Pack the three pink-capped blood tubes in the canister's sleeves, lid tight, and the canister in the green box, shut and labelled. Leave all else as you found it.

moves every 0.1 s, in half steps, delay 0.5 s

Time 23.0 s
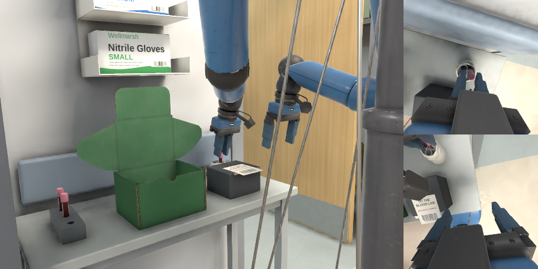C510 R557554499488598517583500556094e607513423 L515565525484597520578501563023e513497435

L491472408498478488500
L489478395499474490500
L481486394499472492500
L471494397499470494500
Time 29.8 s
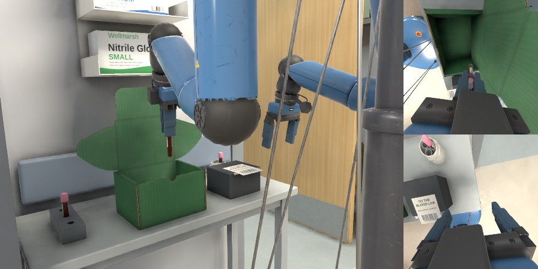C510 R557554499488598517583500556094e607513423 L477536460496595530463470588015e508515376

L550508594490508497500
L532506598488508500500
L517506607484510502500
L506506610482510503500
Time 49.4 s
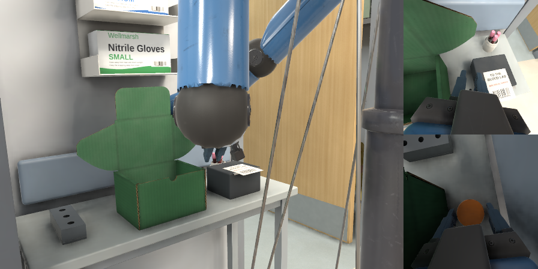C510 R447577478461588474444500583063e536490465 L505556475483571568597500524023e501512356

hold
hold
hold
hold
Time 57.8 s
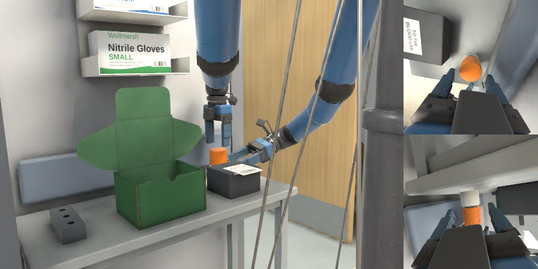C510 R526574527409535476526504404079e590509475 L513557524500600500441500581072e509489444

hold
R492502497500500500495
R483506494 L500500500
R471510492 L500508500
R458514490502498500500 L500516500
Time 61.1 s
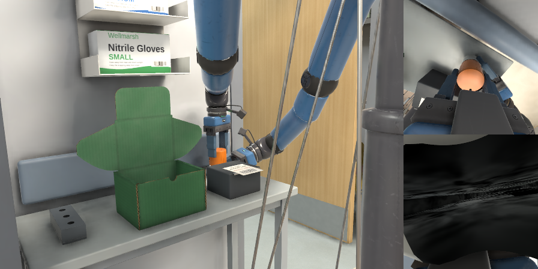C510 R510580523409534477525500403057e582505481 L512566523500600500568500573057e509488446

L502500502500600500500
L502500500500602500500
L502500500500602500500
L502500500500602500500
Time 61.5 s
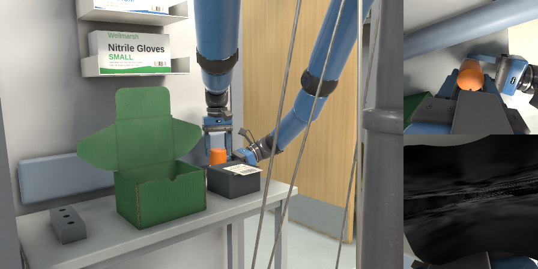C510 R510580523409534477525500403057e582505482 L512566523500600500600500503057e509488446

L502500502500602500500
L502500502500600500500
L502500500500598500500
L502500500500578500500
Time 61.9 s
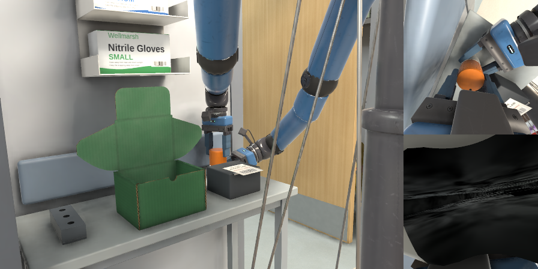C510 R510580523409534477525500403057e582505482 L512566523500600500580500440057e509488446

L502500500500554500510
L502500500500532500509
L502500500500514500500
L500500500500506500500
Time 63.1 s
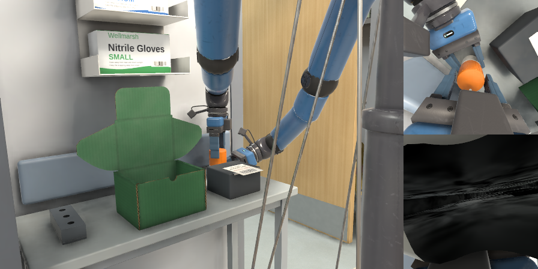C510 R510580523409534477525500403057e582505481 L512566523500600500468500405066e509487446

L500500500500396500500
L500500500500396500500
L500500500500398500500
L500498500500398500500
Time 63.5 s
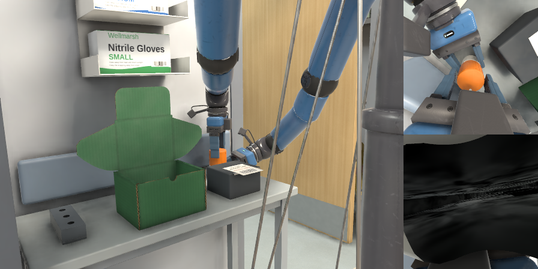C510 R510580523409534477525500403057e582505481 L512566523500600500473500404066e509487446

L500498500500396500500
L500500500500396500500
L500500500500396502500
L500500500500396502500
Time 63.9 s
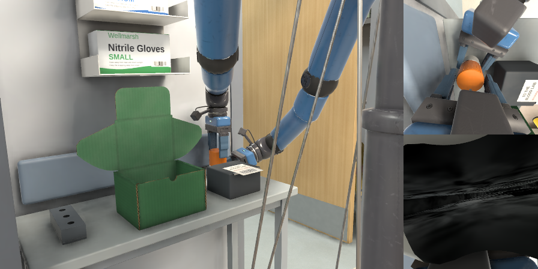C510 R510580523409534477525500403057e582505481 L513566523500600500540500408066e509487446

L500500498500398500500
L500500500502396500500
L500500500502396500500
L500500500500398500500
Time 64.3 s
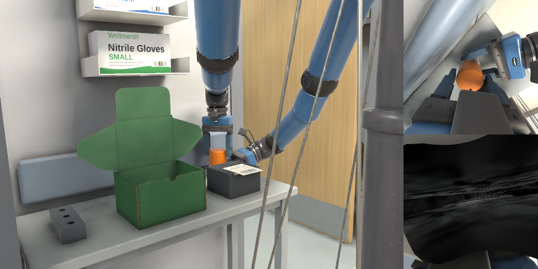C510 R510580523409534477525500403057e582505481 L513566523500600500593500464066e509487447

L500500500500396500500
L500498500500396500500
L500500500500396500500
L500500500502398500500
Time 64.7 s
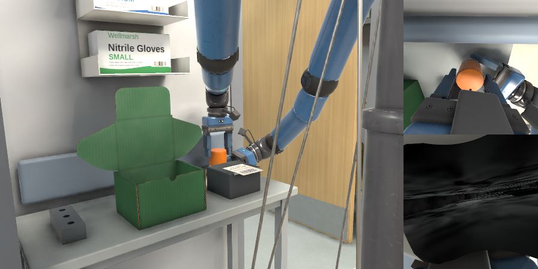C510 R510580523409534477525500403057e582505481 L513566523499600500586501551066e509487446

L500500500502396500500
L500500500500396500500
L500498500500398500500
L500498500500402500500
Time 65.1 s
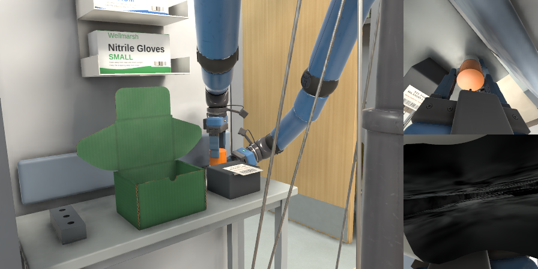C510 R510580523409534477525500403057e582505481 L513566523500600499534501594066e509487446

L500500500500420500500
L500500500500444500460
L500500500500468500460
L500500500500486500460
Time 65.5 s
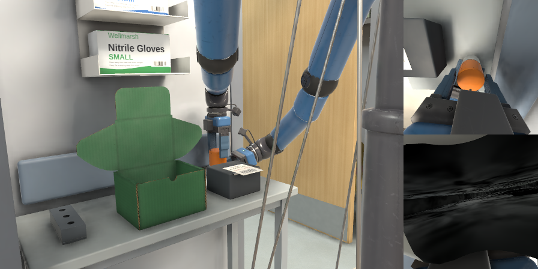C510 R510580523409534477525500403057e582505481 L513566523500600500448500585066e509487446

L500500500500496500460
L502500500500500500490
L502500500500500500490
L500500500500500500490
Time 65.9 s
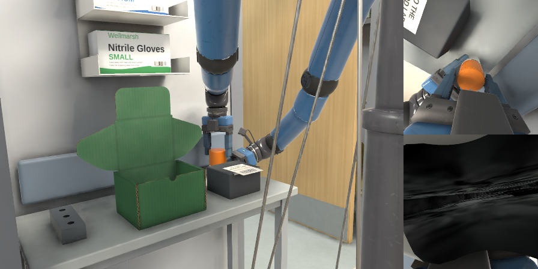C510 R510580523409534477525500403057e582505481 L513566523500600500413500549066e509487446

hold
hold
hold
hold
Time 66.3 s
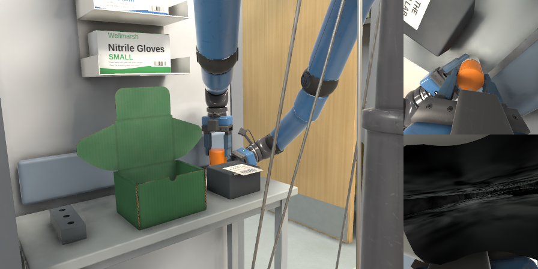C510 R510580523409534477525500403057e582505481 L512566523500600500410500543058e509487446

hold
L502500500500544500500
L502500500500588500500
L500500500500602500500
L500500500500604498500
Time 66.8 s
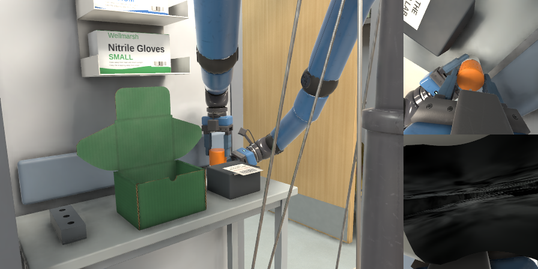C510 R510580523409534477525500403057e582505481 L512566523500600500410500543057e509487446

L500500500500604498500
L500500500500604500500
L502500500500604498500
L502500500500604498500
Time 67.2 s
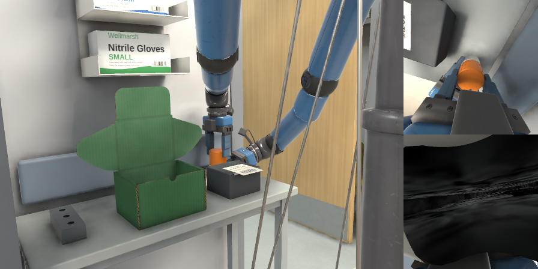C510 R510580523409534477525500403057e582505481 L512566523500600500436500577058e509487446

L500500500500604498500
L500500500500604498500
L500500500500604498500
L502500500500602500500
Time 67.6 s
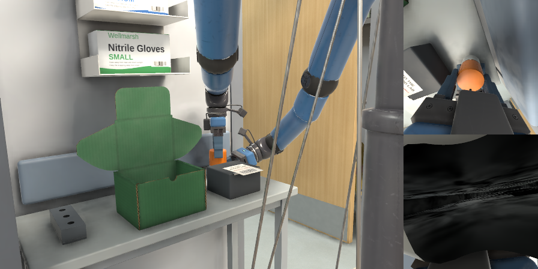C510 R510580523409534477525500403057e582505481 L512566523500600500510500599058e509487446

L502500500500604500500
L502500500500604498500
L500500500500604498500
L502500500500604498500
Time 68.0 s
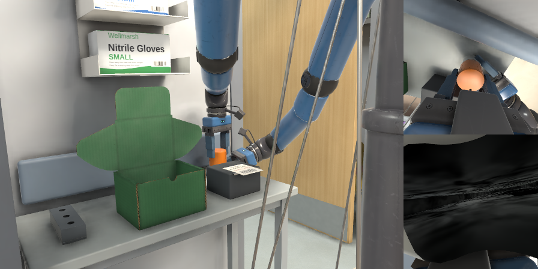C510 R510580523409534477525500403057e582505481 L512566523500600499578500562058e509487447

L502500500500604498500
L502500500500604498500
L502500500500604498500
L502500500500604498500
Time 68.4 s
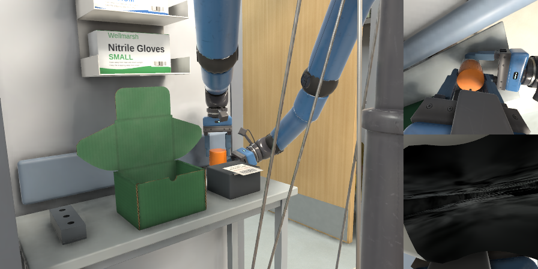C510 R510580523409534477525500403057e582505481 L512567523500600499599500488057e509487447

L502500500498604498500
L502500500498600498500
L502500500500578498500
L502500498500554498510
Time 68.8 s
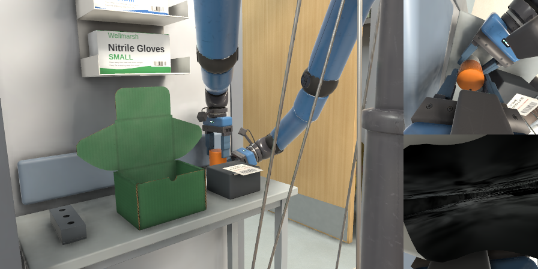C510 R510580523409534477525500403057e582505481 L512567523500600499568500427057e509487447

L502500498500532500508
L502500500498516500500
hold
hold
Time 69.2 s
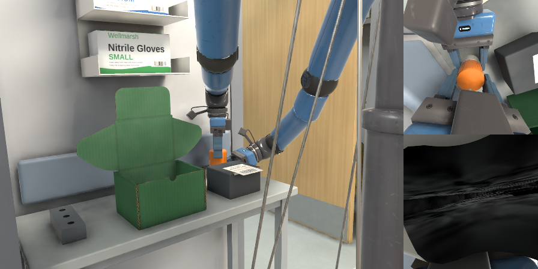C510 R510580523409534477525500403057e582505482 L512567524499600499497499400058e509487447

hold
hold
hold
L500500498500456500500
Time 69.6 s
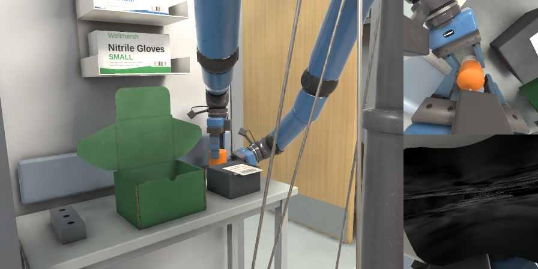C510 R510580523409534477525500403057e582505482 L513567523499600499468499405067e509487447

L500500500502412500500
L500500500502398502500
L500498500500396502500
L500498500500396500500
L500500500500396500500
L500500500500396500500
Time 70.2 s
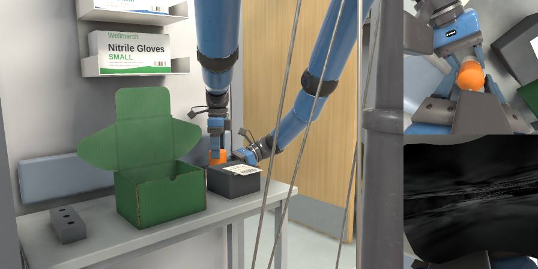C510 R510580523409534477525500403057e582505481 L513567523500600499482499402066e509487447

L500498500500398502500
L498500500500398502500
L500500500500396500500
L500500500502396500500
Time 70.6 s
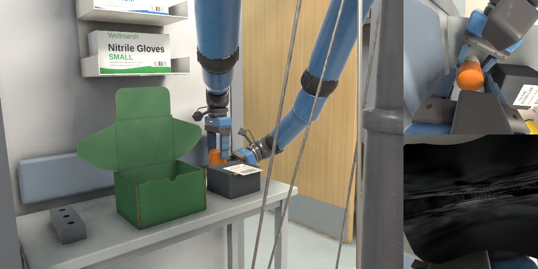C510 R510580523409534477525500403057e582505481 L513567523499600500557500418066e509487447

L500500498500396502500
L500500498500396502500
L500498500502396500500
L500500500500396500500
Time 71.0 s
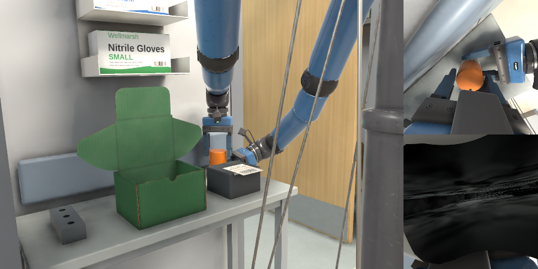C510 R510580523409534477525500403057e582505481 L512567523499600499598501483066e509486447

L500500500500398500500
L500500502500398502500
L500502498500396502500
L500498500502396502500
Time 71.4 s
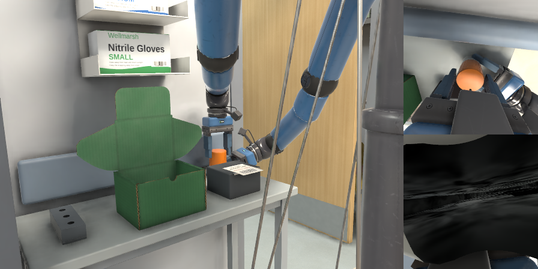C510 R510580523409534477525500403057e582505481 L512567523499600499581502558066e509486447

L500500500500396500500
L500500500500398500500
L500498500500402502500
L500500500500420502500
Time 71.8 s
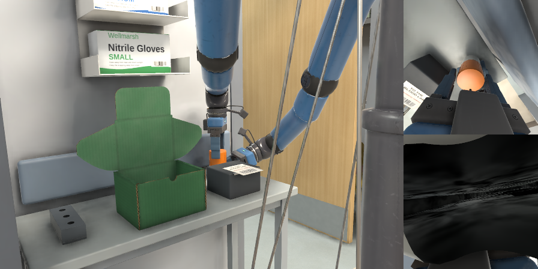C510 R510580523409534477525500403057e582505481 L512567523500600499525501597066e509486447

L500500500502444500460
L500500500502468500460
L500500500500486500460
L502498500500496500460
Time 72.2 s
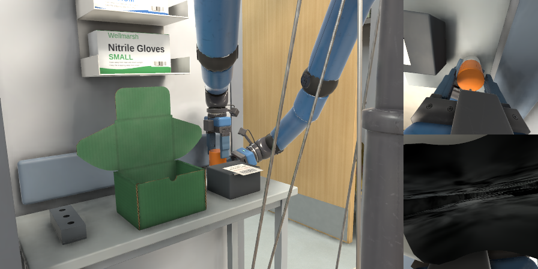C510 R510580523409534477525500403057e582505481 L512567523500600498448501586066e509486447

L502498500500500500490
L502498500500500500490
L502498500500500500490
hold
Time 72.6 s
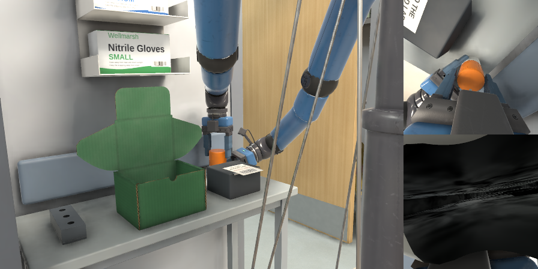C510 R510580523409534477525500403057e582505481 L512567523500600499412500547064e509487447

hold
hold
hold
hold
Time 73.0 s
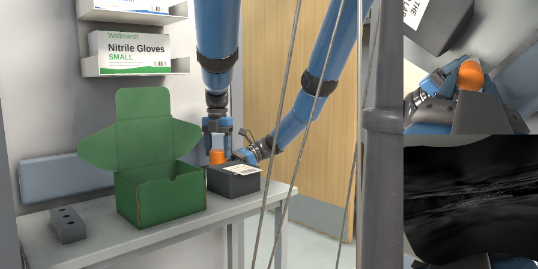C510 R510580523409534477525500403057e582505481 L512567523499600499410500544057e509487447

hold
hold
L500498500500544498500
L500500500498588498500
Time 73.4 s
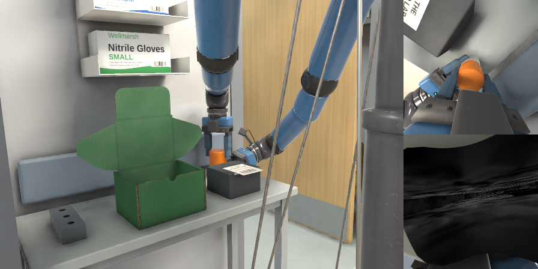C510 R510580523409534477525500403057e582505482 L512567523499600499410500544057e509487447

L500500500498600498500
L502498500500600498500
L502500498500602498500
L502500498498602498500
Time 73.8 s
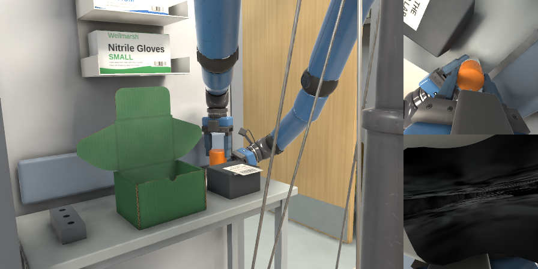C510 R510580523409534477525500403057e582505482 L512567523499600499410500544057e509487447

L502498498498602498500
L502498500498602498500
L500498500498602498500
L500498500498602498500
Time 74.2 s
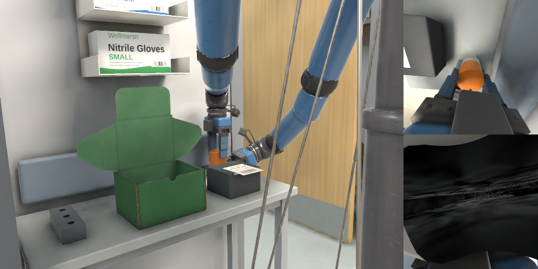C510 R510580523409534477525500403057e582505481 L512567523499600499461501592057e509486447

L500500498498600498500
L502500498498602500500
L502500498498602500500
L500500498498602500500
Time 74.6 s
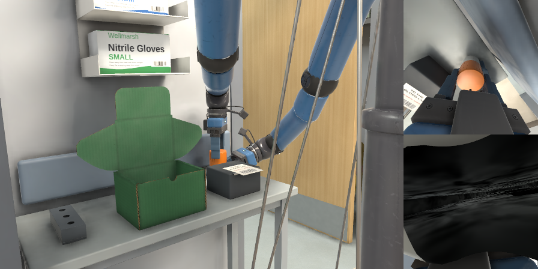C510 R510580523409534477525500403057e582505482 L512567523499600499537501593057e509487447

L500500500498602500500
L500500500498602500500
L500500500498600500500
L500500500498600500500
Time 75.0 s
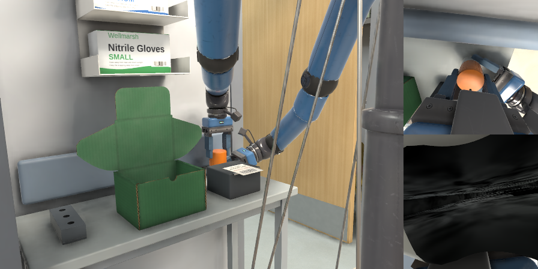C510 R510580523409534477525500403057e582505482 L512567523499600500592501540057e509487446

L500500500498602500500
L500500500498602500500
L500500498498602500500
L500500498500600500500
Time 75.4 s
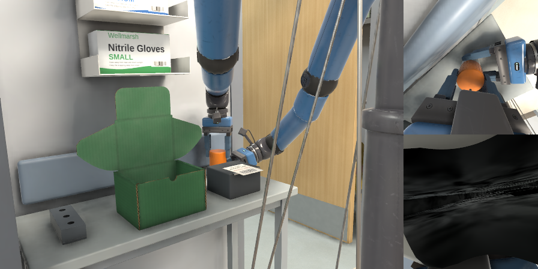C510 R510580523409534477525500403057e582505482 L512567523499600500593501464057e509487446

L500500498500580500500
R500500498500498500490 L502498498498558500500
R500500498500498500490 L502500500498536500500
R500500498502496500490 L502500498498520500500
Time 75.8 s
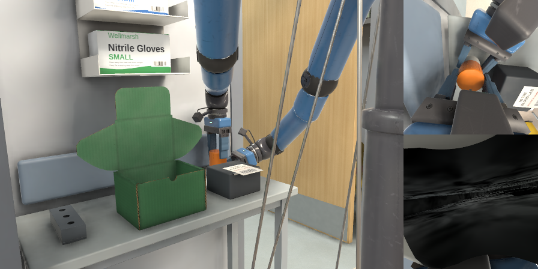C510 R510580523409534477524500403057e582505482 L512567524500600500542500409057e509487447

L500500498500510500500
hold
hold
hold
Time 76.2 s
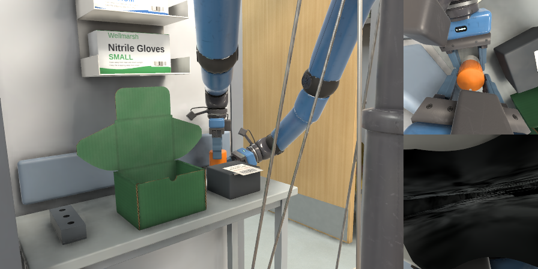C510 R510580523408534478523500403056e582506481 L512567524500600500485500401058e509487447

hold
R500500498500496500521
hold
hold
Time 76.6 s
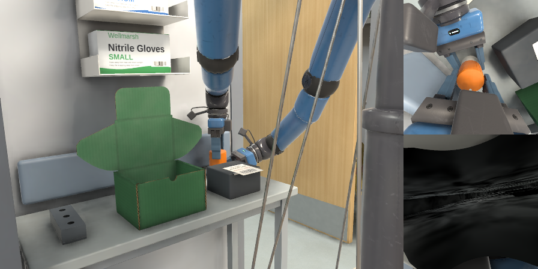C510 R510580523408534478523500403056e582506480 L512567523500600500478500403058e509487447

hold
hold
hold
R508496501 L500492500
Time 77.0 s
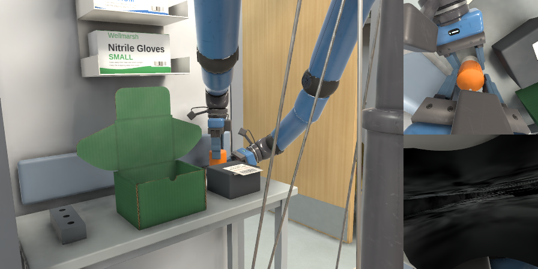C510 R510580523409534478523500403056e582505481 L512567523500600500478500402058e509487447

R519492505 L500482500
R534486509 L504464501500496500500
R552480513 L513448504500488500500
R554478512502500500460 L527434508500476500500
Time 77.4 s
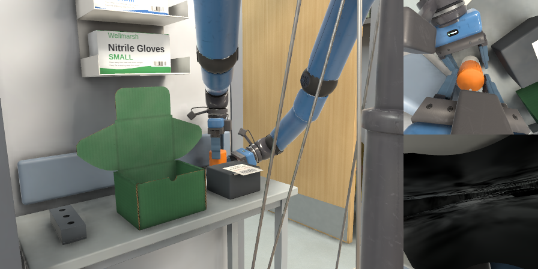C510 R510581523409534477525500403077e581505482 L512567523500600500476500403058e509487447

R543482506504498501460 L543420516500460500500
R535488501508494503460 L553414521500450500500
R532490497513492504500 L560418522500444498500
R531488491519490507463 L558426522500444498500
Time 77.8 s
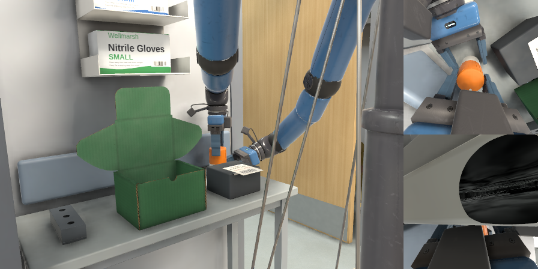C510 R514579524409534477525500403077e584506480 L513563524500600500478500403058e509488445

R534488483525486508500 L553434521502450500500
R537486474536480511500 L543448516502460500500
R539484464544476514500 L528466510500472498500
R536486458551472515500 L515482504500486498500
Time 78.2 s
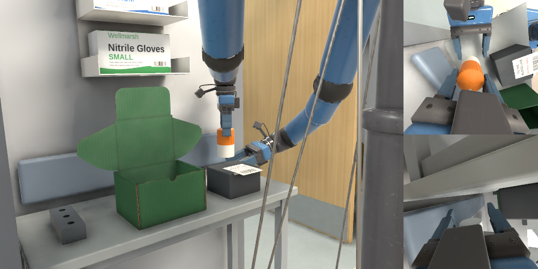C510 R524575526409534476527504404067e589509475 L521547527500600500505500400058e513486447

R529486460553470515500 L504492501
R521486463552470513500
R513486466550470511500 L498498500500500500500
R508488471550468509500
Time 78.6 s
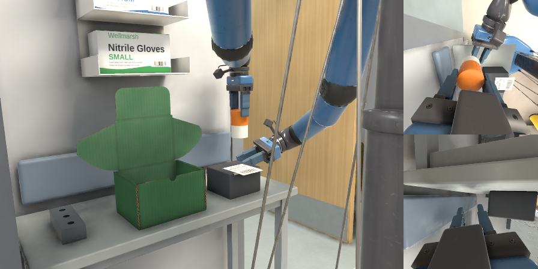C510 R532572522410534473536525410030e592511470 L533533531500600501542501409058e519479452

R503488475552466509500
R499486480552466509500
R495486482550466507500
R494484485550466507500
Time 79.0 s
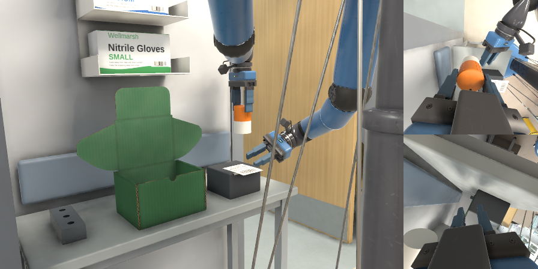C510 R538570514412536468547557433030e594513460 L535530532501600501548500412058e519478453

R492484485550464507500
R490486487550464507500
R490486489548464509500
R490486487548464509500
